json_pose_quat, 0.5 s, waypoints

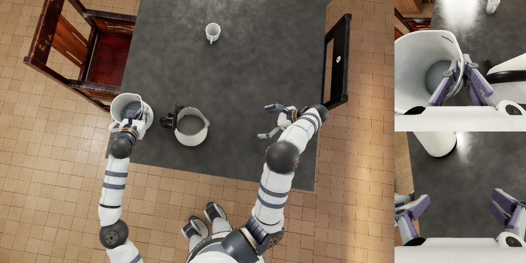R 318 -495 905, 38 43 -82, 51 -84 -21, 120. L 643 -112 949, 51 -54 -67, -71 -70 2, 9. Camera 310 -145 1878, 14 -10 -98, -59 -81 0
{"right": {"position": [0.318, -0.495, 0.905], "rotation": [0.174, -0.925, -0.228, -0.248], "gripper": 0.120}, "left": {"position": [0.643, -0.112, 0.949], "rotation": [0.164, 0.844, -0.351, 0.370], "gripper": 0.009}}

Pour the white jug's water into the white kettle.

{"left": {"position": [0.626, -0.100, 0.958], "rotation": [0.157, 0.846, -0.354, 0.367], "gripper": 0.000}}
